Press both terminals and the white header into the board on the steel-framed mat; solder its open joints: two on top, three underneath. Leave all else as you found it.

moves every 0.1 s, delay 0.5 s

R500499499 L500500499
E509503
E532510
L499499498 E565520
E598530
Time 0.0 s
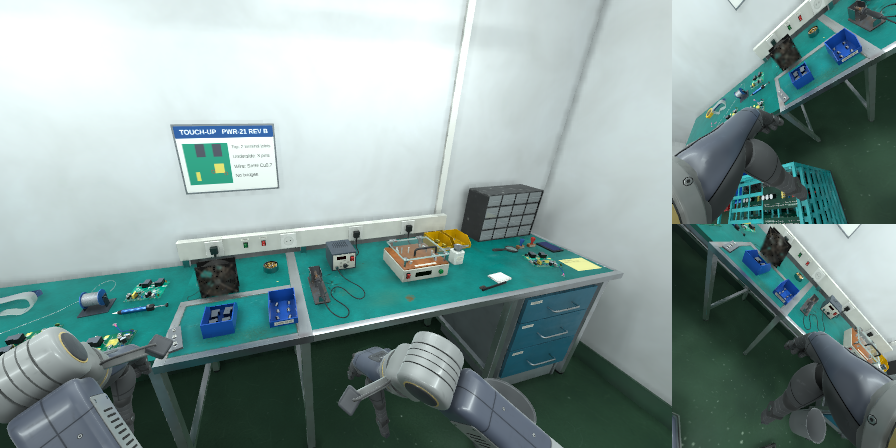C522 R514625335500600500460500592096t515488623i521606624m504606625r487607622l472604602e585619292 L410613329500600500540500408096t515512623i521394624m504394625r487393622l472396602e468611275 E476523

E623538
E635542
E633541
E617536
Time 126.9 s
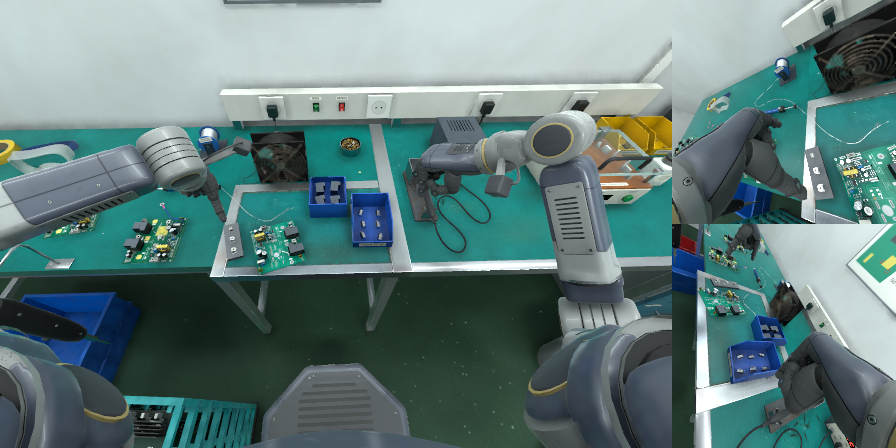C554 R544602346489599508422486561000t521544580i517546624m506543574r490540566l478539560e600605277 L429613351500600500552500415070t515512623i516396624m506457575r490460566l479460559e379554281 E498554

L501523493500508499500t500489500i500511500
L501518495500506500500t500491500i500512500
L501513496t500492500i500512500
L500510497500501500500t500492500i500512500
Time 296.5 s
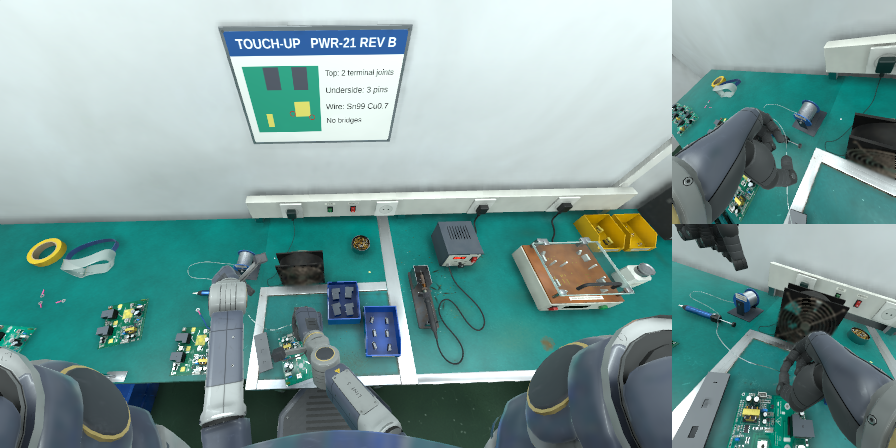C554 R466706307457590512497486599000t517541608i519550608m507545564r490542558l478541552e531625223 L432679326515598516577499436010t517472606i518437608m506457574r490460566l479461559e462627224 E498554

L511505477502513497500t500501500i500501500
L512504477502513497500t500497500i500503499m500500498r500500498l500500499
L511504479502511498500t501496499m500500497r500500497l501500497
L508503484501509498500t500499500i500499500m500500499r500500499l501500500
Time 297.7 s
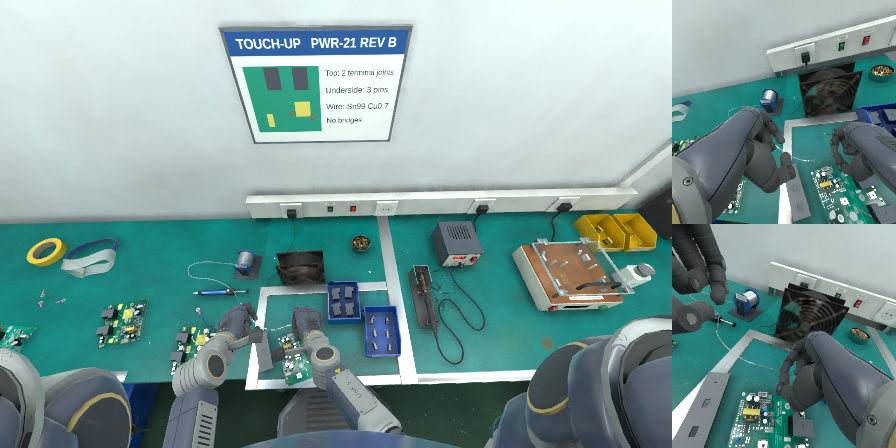C554 R466706307457590512497486599000t517541608i519550608m507545564r490542558l478541552e531625223 L445683301531594513538500407006t517468607i518438608m506456574r490460566l479461560e455614197 E498554

hold
hold
L500500500
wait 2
L501501499502502500500
L501503497505504502500
L501504494508506503500
L501505493510507504500
L501505493511507504500
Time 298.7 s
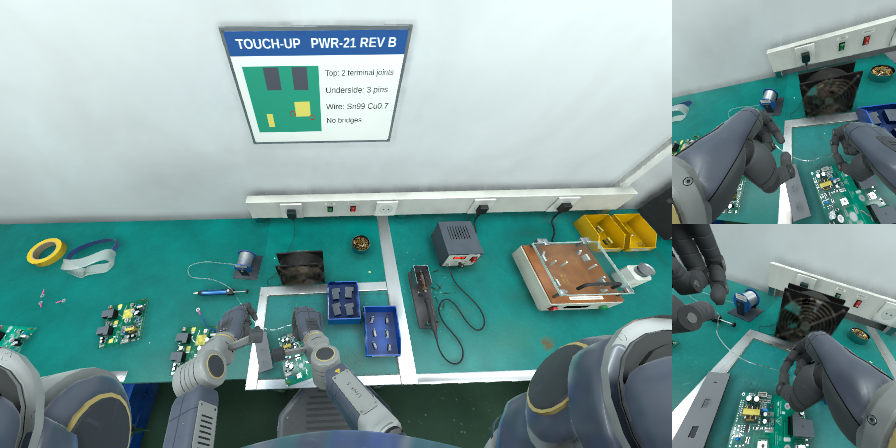C554 R466706307457590512497486599000t517541608i519550608m507545564r490542558l478541552e531625223 L445683301531594513538500407005t517468607i518438608m506456574r490460566l479461560e455614197 E498554

L501505493511507504500
L500505494511507504500
L500505494511507504500
L500505494511507504500
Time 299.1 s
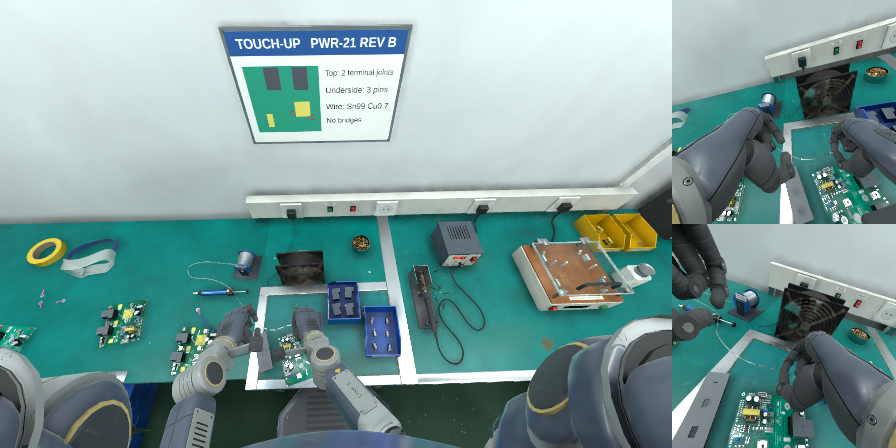C554 R466706307457590512497486599000t517541608i519550608m507545564r490542558l478541552e531625223 L445684300530594518532508406005t517468607i518438608m506456574r490460566l479461560e449612194 E498554

L501505495511507504500
L502504495511507504500
L503504495510506504500
L504505496508505504500
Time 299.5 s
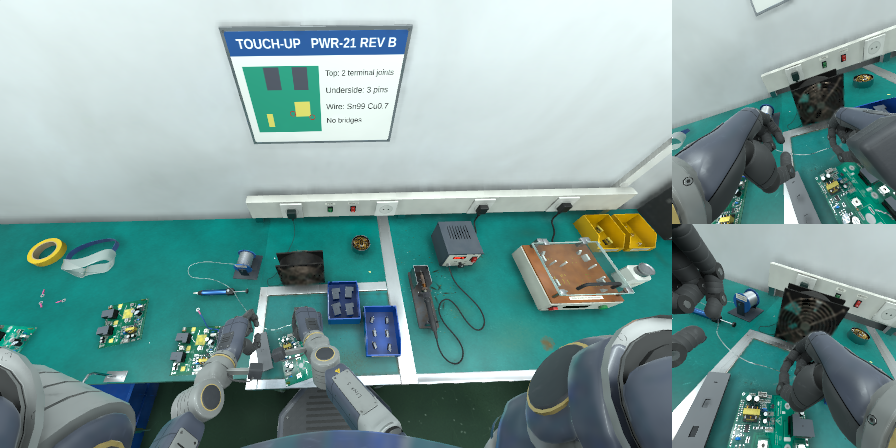C554 R466706307457590512497486599000t517541608i519550608m507545564r490542558l478541552e532625223 L445687297527591532520527406005t517468607i518438608m506456574r490460566l479461560e419605194 E498554

L506506499506504503500
L509506503504503501500
L511506506
L511507508
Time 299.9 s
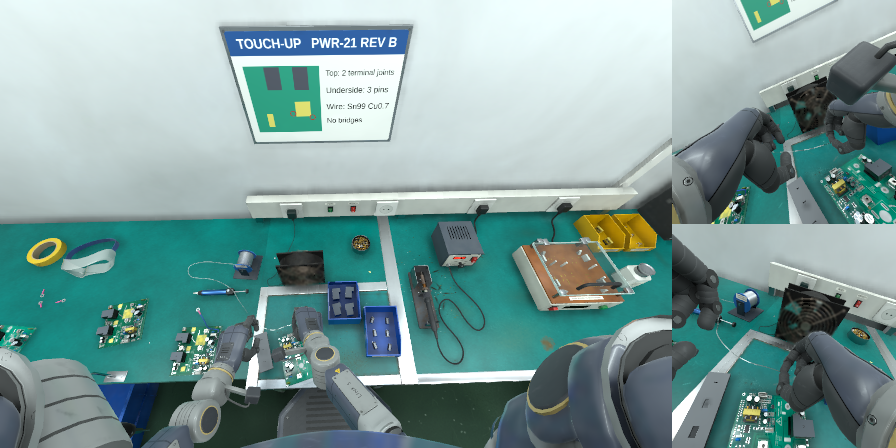C554 R466706307457590512497486599000t517541608i519550608m507545564r490542558l478541552e532625223 L445688296526587542509541409005t517468607i518438608m506456574r490460566l479461560e408604199 E498554

L511506508
L511506507
L510505505
L506503503
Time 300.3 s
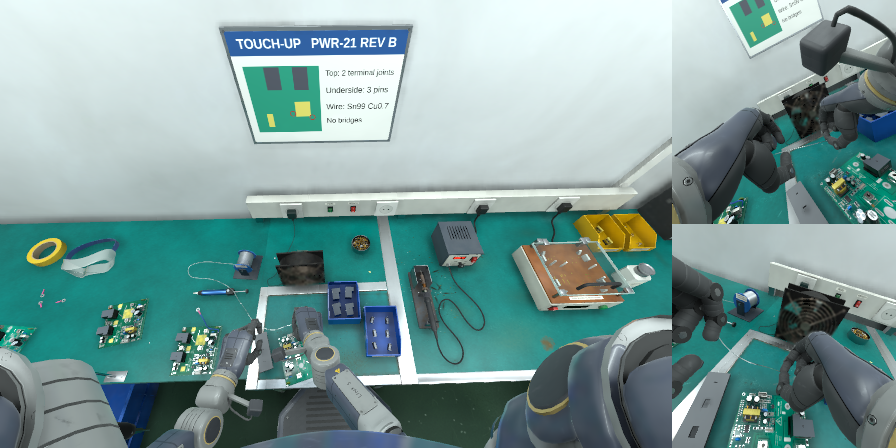C554 R466706307457590512497486599000t517541608i519550608m507545564r490542558l478541552e532625223 L447691296525584549502550413005t517468607i518438608m506456574r490460566l479461560e406606204 E498554

hold
hold
hold
hold
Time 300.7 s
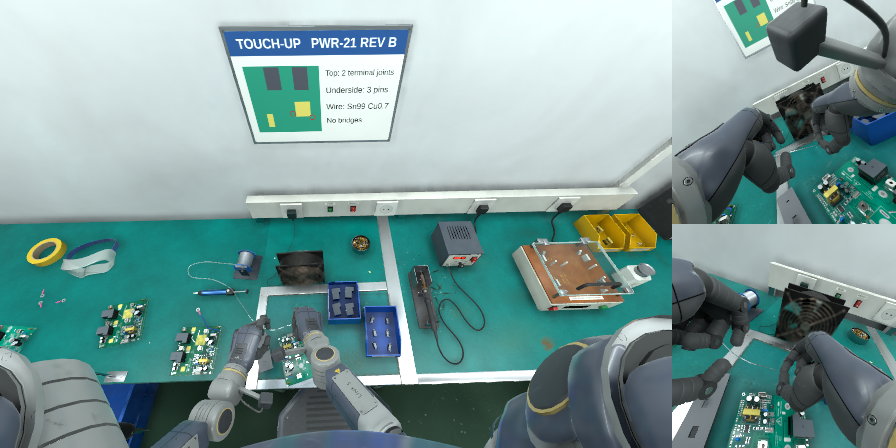C554 R466706307457590512497486599000t517541608i519550608m507545564r490542558l478541552e531625223 L452694299526584549502550413005t517468607i518438608m506456574r490460566l479461560e410611206 E498554

L502503501
L503508503500500501500
L504508504
L503507504
L502506503
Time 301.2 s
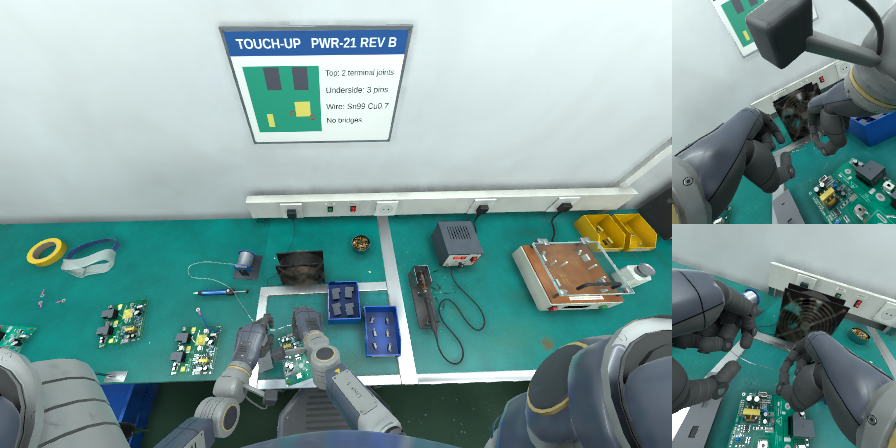C554 R466706307457590512497486599000t517541608i519550608m507545564r490542558l478541552e532625223 L452695300525584549502550413005t517468607i518438608m506456574r490460566l479461560e410612207 E498554

L502505503
L503504503
L502504502
L502503501
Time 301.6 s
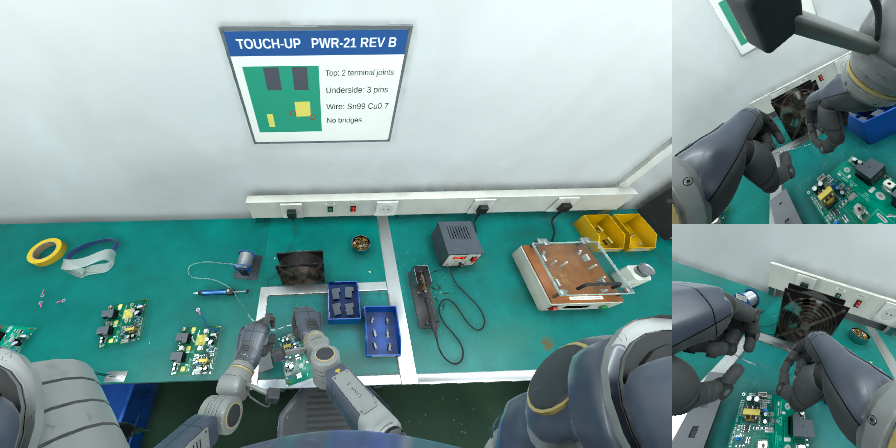C554 R466706307457590512497486599000t517541608i519550608m507545564r490542558l478541552e532625223 L453697301525584549501550413005t517468607i518438608m506456574r490460566l479461560e411613208 E498554

hold
hold
hold
L500499499500499502500
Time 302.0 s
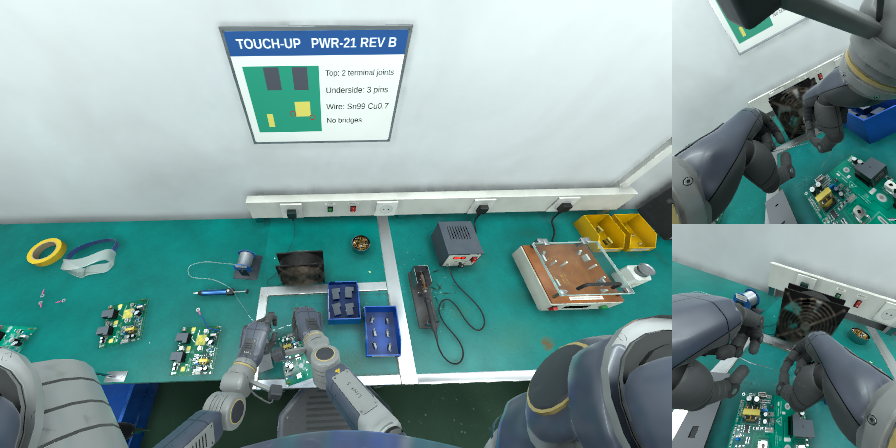C554 R466706307457590512497486599000t517541608i519550608m507545564r490542558l478541552e532625223 L454700303525584549501550413005t517468607i518438608m506456574r490460566l479461560e413616211 E498554

L500500500500498504500
L500500500500497505500
L500500500500497505500
L499500499500497505500
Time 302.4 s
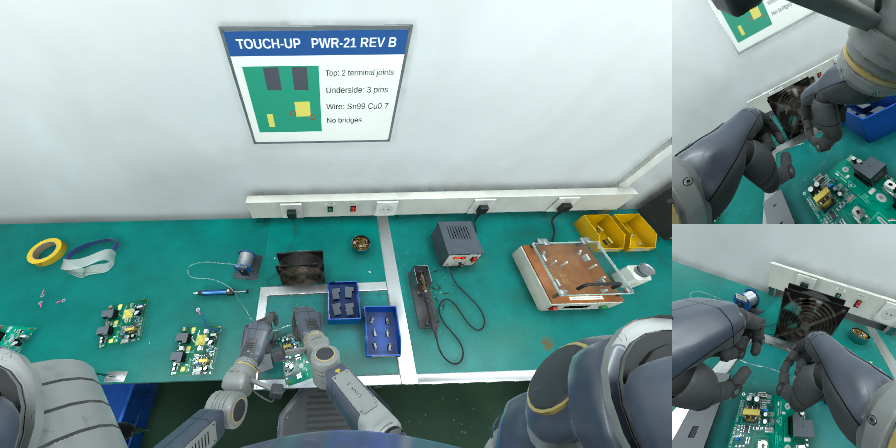C554 R466706307457590512497486599000t517541608i519550608m507545564r490542558l478541552e532625223 L454701303525584549501550413005t517468607i518438608m506456574r490460566l479461560e413616211 E498554

L500500500500498504500
L500500500
L501500500500499501500
hold
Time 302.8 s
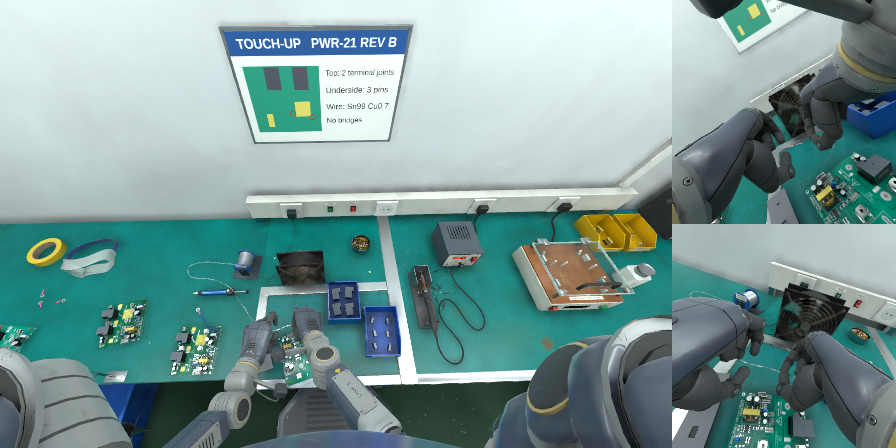C554 R466706307457590512497486599000t517541608i519550608m507545564r490542558l478541552e532625223 L453701303518585549502550413005t517468607i518438608m506456574r490460566l479461560e416616209 E498554

hold
hold
Lt500495499i500505500
hold
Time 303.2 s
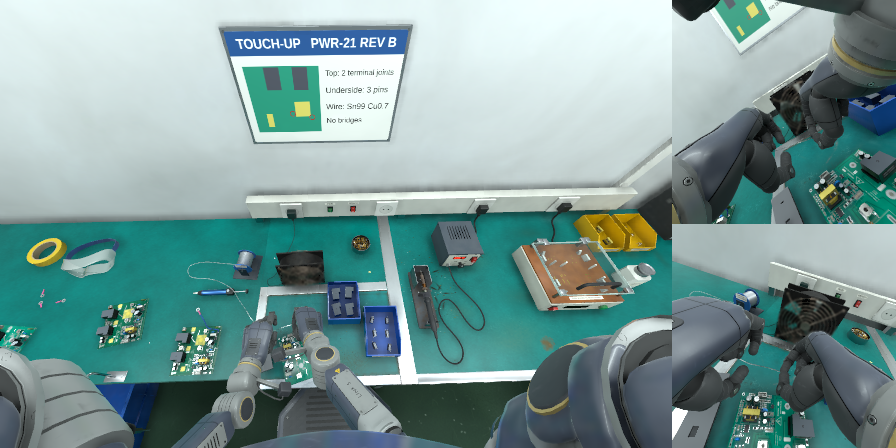C554 R466706307457590512497486599000t517541608i519550608m507545564r490542558l478541552e531625223 L453701303513586550502550413005t517468607i518438608m506456574r490460566l479461560e420617207 E498554

Lt500496500i500505500
Lt500498500i500505500
Li501505500
Lt500499500i501505500
Lt500498500i501505499
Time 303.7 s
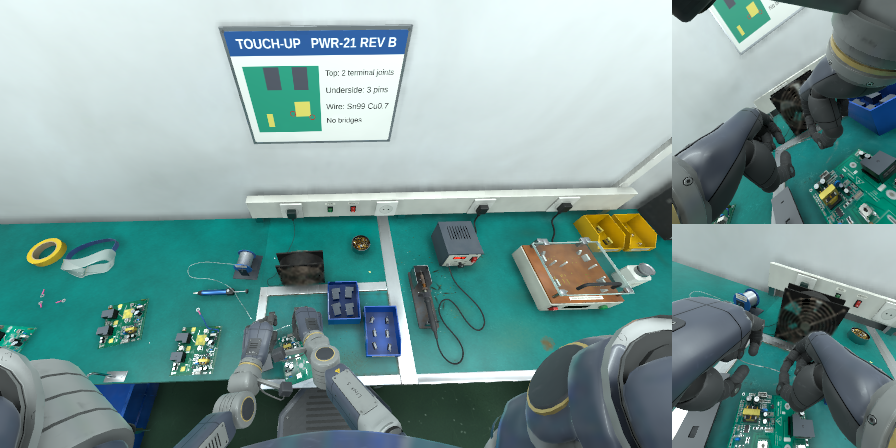C554 R466706307457590512497486599000t517541608i519550608m507545564r490542558l478541552e531625223 L453701303513586550502550413001t517465606i518442608m506456574r490460566l479461560e420617207 E498554

Lt500496500i500505499
Lt500496500i500504499
Lt500495500
Lt501495499
